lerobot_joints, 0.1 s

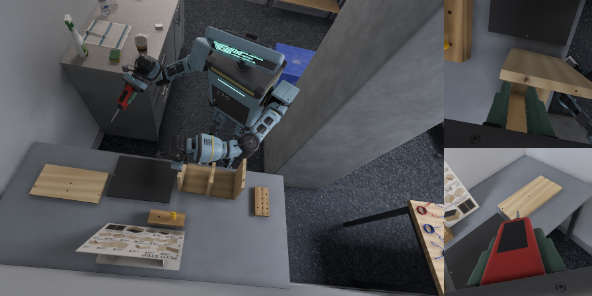R joints 40 42 9 128 41 -97 19, 491 -399 1160, 82 0 -58, -1 -100 0, 42. L joints 103 5 -82 57 83 -97 -10, 575 32 1059, 2 2 -100, -88 -48 -2, 20. Torso joints 493. Base. Camera 888 328 2058, -47 -17 -87, -57 81 15
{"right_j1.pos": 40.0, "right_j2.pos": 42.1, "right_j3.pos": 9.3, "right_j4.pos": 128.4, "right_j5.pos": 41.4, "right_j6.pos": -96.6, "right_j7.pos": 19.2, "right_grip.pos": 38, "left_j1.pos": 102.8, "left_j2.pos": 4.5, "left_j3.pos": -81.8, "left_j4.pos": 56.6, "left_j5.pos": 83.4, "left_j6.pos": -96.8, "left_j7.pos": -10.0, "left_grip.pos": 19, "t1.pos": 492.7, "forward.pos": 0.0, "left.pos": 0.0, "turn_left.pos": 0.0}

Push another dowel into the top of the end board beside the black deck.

{"right_j1.pos": 39.9, "right_j2.pos": 42.1, "right_j3.pos": 9.3, "right_j4.pos": 128.5, "right_j5.pos": 41.4, "right_j6.pos": -96.7, "right_j7.pos": 19.3, "right_grip.pos": 29, "left_j1.pos": 102.6, "left_j2.pos": 4.8, "left_j3.pos": -81.8, "left_j4.pos": 56.9, "left_j5.pos": 83.4, "left_j6.pos": -96.7, "left_j7.pos": -10.0, "left_grip.pos": 19, "t1.pos": 492.9, "forward.pos": -0.2, "left.pos": 0.0, "turn_left.pos": 0.0}
